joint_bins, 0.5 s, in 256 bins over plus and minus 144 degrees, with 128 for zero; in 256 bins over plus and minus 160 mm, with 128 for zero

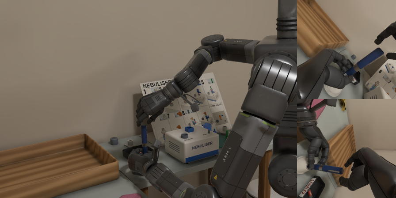R joints 93 35 -107 122 27 -63 35, 477 -65 192, 57 -30 -76, 49 87 3, 17, tips 15 24 124, 15 70 126, 7 43 74, -10 40 66, -21 39 60. L joints 21 20 -51 86 65 2 49, 482 -60 73, 15 -98 -10, -99 -15 0, 14, tips 15 -31 125, 24 -60 126, 6 -60 125, -10 -43 56, -22 -42 51. Torso joints 338. Base. Camera -38 1088 600, 38 -89 -25, -92 -38 -5

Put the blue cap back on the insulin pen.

130 129 129 126 136 132 125 7 128 135 128 129 119 128 128 128 128 128 128 128 128 128 128 128 128 128 128 128 128 128 1 127 128 127 128 128 128 128 128 128 128 128 128 128 128 128 128 128 128 128
